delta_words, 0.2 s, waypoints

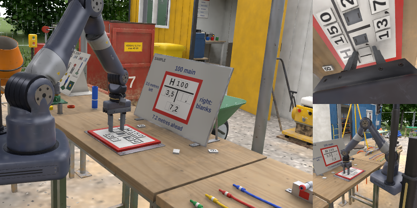R -142 457 1370, 0 100 0, -79 0 -61, 45. Base. Camera 486, 1 24 97, 100 -6 0

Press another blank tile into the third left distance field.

R right 1 up 16 away 2 B500500500
